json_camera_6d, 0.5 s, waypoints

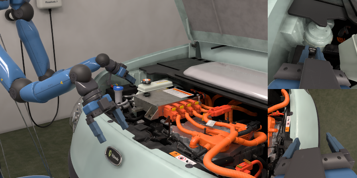R -69 145 1246, 50 86 -5, -68 36 -64, 94. L -13 -51 2085, 68 45 59, 55 23 -80, 27. Camera 1425, -3 -95 -30
{"right": {"position": [-0.069, 0.145, 1.246], "rotation": [0.532, -0.358, -0.768, -0.682, 0.356, -0.639], "gripper": 0.094}, "left": {"position": [-0.013, -0.051, 2.085], "rotation": [0.495, -0.865, 0.087, 0.546, 0.232, -0.805], "gripper": 0.027}}

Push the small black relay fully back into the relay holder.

{"right": {"position": [-0.069, 0.145, 1.246], "rotation": [0.532, -0.358, -0.768, -0.682, 0.356, -0.639], "gripper": 0.094}, "left": {"position": [-0.012, -0.049, 2.086], "rotation": [0.503, -0.859, 0.092, 0.547, 0.233, -0.804], "gripper": 0.000}}
